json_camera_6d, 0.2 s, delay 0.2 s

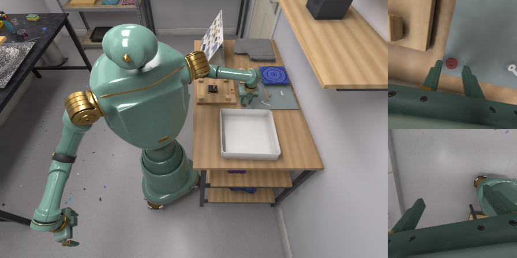R -509 430 876, 1 58 81, -34 -76 55, 110. L 325 -166 1288, 2 56 83, 100 -3 -1, 38. Base. Camera 1797, -2 -58 -82
{"right": {"position": [-0.509, 0.430, 0.876], "rotation": [-0.940, 0.281, -0.193, -0.341, -0.763, 0.549], "gripper": 0.110}, "left": {"position": [0.325, -0.166, 1.288], "rotation": [-0.020, -0.826, 0.564, 1.000, -0.027, -0.005], "gripper": 0.038}, "base": [0.000, 0.000, 0.000]}

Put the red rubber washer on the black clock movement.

{"right": {"position": [-0.509, 0.430, 0.876], "rotation": [-0.940, 0.281, -0.193, -0.341, -0.763, 0.549], "gripper": 0.110}, "left": {"position": [0.325, -0.155, 1.302], "rotation": [-0.020, -0.825, 0.564, 1.000, -0.028, -0.006], "gripper": 0.038}, "base": [0.000, 0.000, 0.000]}
